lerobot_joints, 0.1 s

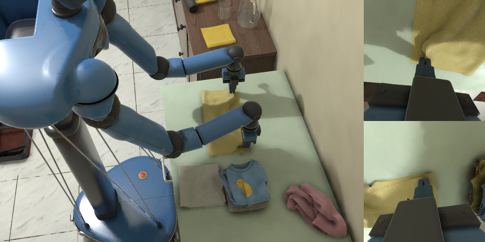R joints -16 25 74 0 -99 19, 568 -80 827, 0 0 -100, -7 -100 0, 2. L joints 0 22 78 0 -101 -94, 572 218 828, 0 0 -100, -100 7 0, 2. Torso joints 685. Base. Camera 258 -890 2172, 4 58 -81, 99 -13 -5
{"right_j1.pos": -15.5, "right_j2.pos": 25.1, "right_j3.pos": 74.0, "right_j4.pos": -0.1, "right_j5.pos": -99.2, "right_j6.pos": 19.5, "right_grip.pos": 2, "left_j1.pos": 0.3, "left_j2.pos": 22.4, "left_j3.pos": 78.5, "left_j4.pos": 0.1, "left_j5.pos": -100.8, "left_j6.pos": -94.2, "left_grip.pos": 2, "t1.pos": 685.4, "forward.pos": 0.0, "left.pos": 0.0, "turn_left.pos": 0.0}

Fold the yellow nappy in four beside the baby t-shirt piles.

{"right_j1.pos": -15.2, "right_j2.pos": 24.9, "right_j3.pos": 73.5, "right_j4.pos": -0.1, "right_j5.pos": -98.6, "right_j6.pos": 19.1, "right_grip.pos": 0, "left_j1.pos": 0.6, "left_j2.pos": 22.6, "left_j3.pos": 77.4, "left_j4.pos": 0.1, "left_j5.pos": -100.0, "left_j6.pos": -94.5, "left_grip.pos": 0, "t1.pos": 685.4, "forward.pos": 0.2, "left.pos": 0.0, "turn_left.pos": 0.0}
